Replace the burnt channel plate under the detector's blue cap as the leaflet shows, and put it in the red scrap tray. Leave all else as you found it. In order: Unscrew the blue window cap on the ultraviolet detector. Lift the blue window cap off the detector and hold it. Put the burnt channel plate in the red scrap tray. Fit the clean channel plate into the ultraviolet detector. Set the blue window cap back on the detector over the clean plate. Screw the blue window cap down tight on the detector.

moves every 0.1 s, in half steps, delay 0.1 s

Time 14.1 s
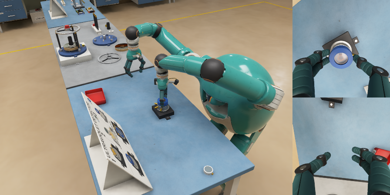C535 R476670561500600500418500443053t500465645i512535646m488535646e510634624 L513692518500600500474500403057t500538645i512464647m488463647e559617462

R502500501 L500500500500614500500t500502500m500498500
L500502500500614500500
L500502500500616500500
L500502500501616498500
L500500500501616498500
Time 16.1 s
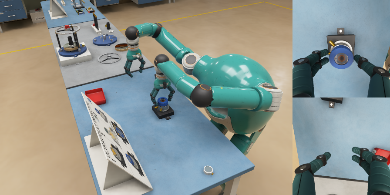C535 R476670561500600500418500443053t500465645i512535646m488535646e510634624 L513692518500600500597500525063t500540645i512461647m488461647e550641454

hold
hold
L500500500500498500500t500496500i500504500m500504500
Lt500495500i500505500m500505500
L500500500500496500500t500495500i500505500m500505500
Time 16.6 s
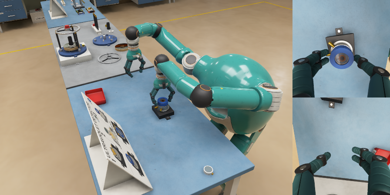C535 R476670561500600500418500443053t500465645i512535646m488535646e510634624 L512692518500600500598500521059t500539645i512462647m488462647e550642454

Lt500499500i500505500m500505500
Lt500501500i500505500m500505500
L500500500500498500500t500501500i500505500m500505500
L500500500500496500500i500505500m500501500
L500500500500488500500t500493499i500504499m500504499
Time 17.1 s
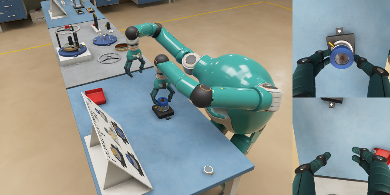C535 R476670561500600500418500443053t500465645i512535646m488535646e510634624 L512692518500600500597500524053t500538645i512469647m488468647e550642454

L500500500500450500500t500480496i500512497m500513497
L501500498500408500500t500470491i500521494m500522494
L500498500500390500500t500469490i500523493m500524493
L500498500500386500500t500468489i500525492m500526492e505478503
L500498500499384502500
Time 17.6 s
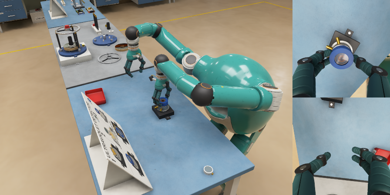C535 R476670561500600500418500443053t500465645i512535646m488535646e510634624 L513692518500600500562500579048t500534645i512470646m488469646e550640454

L500498500499384502500
L500498500500384500500
L500498500500386500500
L500498500499386502500
L499498502499384502500e510470507
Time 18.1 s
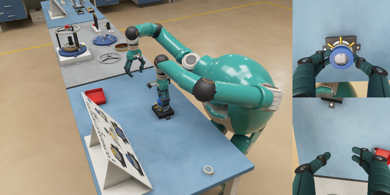C535 R476670561500600500418500443053t500465645i512535646m488535646e510634624 L513692518500600500452500588047t500534645i512470646m488469646e552633455

L499498502499384502500
L499498502500384500500
L497498501500386500500
L497498501499386502500
L497496501499384502500
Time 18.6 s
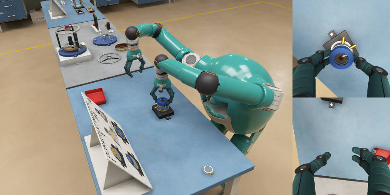C535 R476670561500600500418500443053t500465645i512535646m488535646e510634624 L513692518500600500401500511047t500534645i512470646m488469646e554628456

L498498499500384500500
L498496499500384500500e513468516
L498496499499386502500
L498496499499384502500
L498496499500384500500
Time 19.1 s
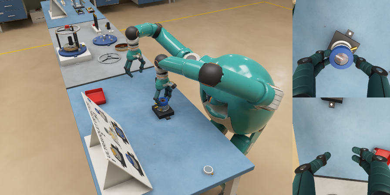C535 R476670561500600500418500443053t500465645i512535646m488535646e510634624 L513692519500600500442500419047t500534645i512470646m488469646e557620460

L498496499498386499500
L498496499497392501500
L498496499499432502500
L498496499499474502500
hold
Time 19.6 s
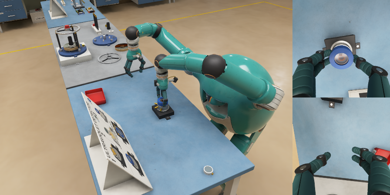C535 R476670561500600500418500443053t500465645i512535646m488535646e510634624 L513692519500600500521500402047t500534645i512470646m488469646e561614464

hold
L499496497500502500500t500476493i500519495m500520495
L499496497500504500500t500492499i500507499m500507499
Lt500501500i500499500m500499500
L498498499498514499500t500502500i500498500m500498500
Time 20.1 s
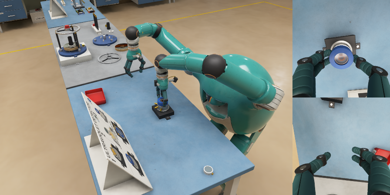C535 R476670561500600500418500443053t500465645i512535646m488535646e510634624 L513692519500600501521501402049t500535645i512469647m488468647e561614464

L498498499498554499500t500503500i500497500m500497500
L500500500500596500500t500504500i500497500m500497500e479538474
L501502498500616500500t500505500i500494500m500494500
L501502498501618498500t500503500
L500500500501618498500t500501500
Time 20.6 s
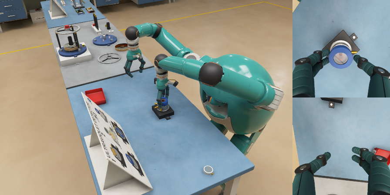C535 R476670561500600500418500443053t500465645i512535646m488535646e510634623 L513691518500600500444500417062t500541645i512462647m488462647e557621459

L499500502500620500500
L500502500500620500500
L500502500500620500500
L500500500500618500500
L502500501500618500500
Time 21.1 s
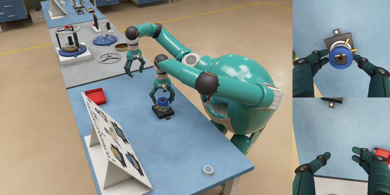C535 R476670561500600500418500443053t500465645i512535646m488535646e510634624 L513691518500600500401500512063t500541645i512461647m488461647e554630456

L502500501500620500500
L500500500501620498500
L500502500501618498500e496510499
L500502500500618500500
L500500500500620500500
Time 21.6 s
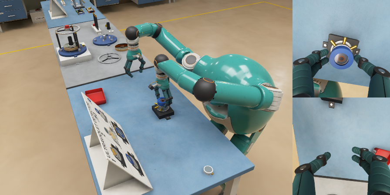C535 R476670561500600500418500443053t500465645i512535646m488535646e510634624 L513692518500600500456500590063t500541645i512461647m488461647e552634455

L500500500500620500500
L500500500500618500500e498512496
L500500500501618498500
L500500500501620498500
L500500500501620498500
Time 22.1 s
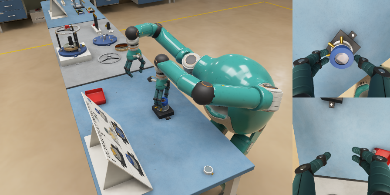C535 R476670561500600500418500443053t500465645i512535646m488535646e510634624 L513692518500600500560500580063t500541645i512461647m488461647e551638454

L500500500500618500500
L499502502500610500500
L500502500500570500500
L500500500500526500500
hold
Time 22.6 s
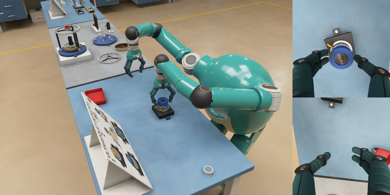C535 R476670561500600500418500443053t500465645i512535646m488535646e510634624 L513692518500600500600500507063t500541645i512461647m488461647e550643454

hold
Lt500496501i500504500m500504500
L500500500500498500500t500495501i500505500m500505500
Lt500495500i500505500m500505500
L500500500500498500500t500495500i500505500m500505500
L500500500500496500500t500500499i500505500m500505500
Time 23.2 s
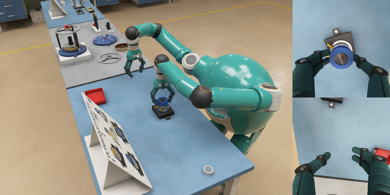C535 R476670561500600500418500443053t500465645i512535646m488535646e510634624 L513692518500600500600500507054t500537646i512466647m488466647e550643454

Lt500501500i500505500m500505500
L500500500500496500500t500494499i500504499m500504499
L500500500500488500500t500480496i500512497m500512497
L500500500500448500500t500469491i500520495m500520495
L500498500500406500500t500467488i500523493m500524493
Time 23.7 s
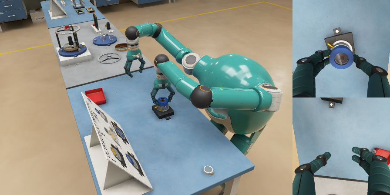C535 R476670561500600500418500443053t500465645i512535646m488535646e510634624 L513692518500600500597500525049t500535645i512468646m488468646e550642454

L500498500500386500500t500467488i500525493m500525493
L498498499499382502500e508474498
L498498499499382502500
L498498499499380502500
L498498499500380500500
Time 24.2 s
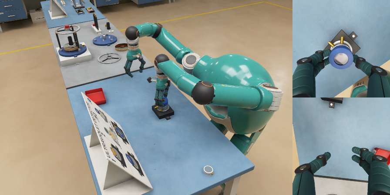C535 R476670561500600500418500443053t500465645i512535646m488535646e510634624 L513692519500600500524500597048t500534645i512469646m488468646e551637454

L498498499500382500500
L498496499499382502500
L498496499499380502500
L499496497499380502500
L499496497500382500500e510470507
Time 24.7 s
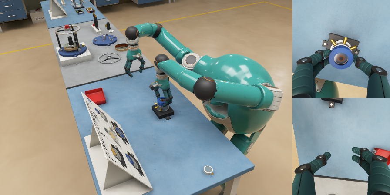C535 R476670561500600500418500443053t500465645i512535646m488535646e510634624 L513692519500600500433500574048t500534645i512468646m488468646e552633455

L499496497500382500500
L501496498499380502500
L501496498497380501500
L501496498498382499500
L501496498500382500500
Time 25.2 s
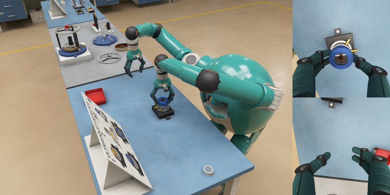C535 R476670561500600500418500443053t500465645i512535646m488535646e510634624 L513692519500600500404500474048t500534645i512468646m488468646e555626457

L501496498499382502500
L501496498499382502500e515464522
L500496500500380500500
L500496500500380500500
L501496498497390501500
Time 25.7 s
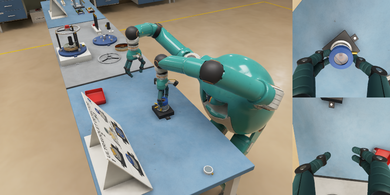C535 R476670561500600500418500443053t500465645i512535646m488535646e510634624 L513692518500600501479501402048t500534645i512468647m488468646e558618461

L500496500497430501500
L500496500
L500496500500496500500
hold
Lt500476493i500519495m500520495
Lt500491499i500507499m500507499
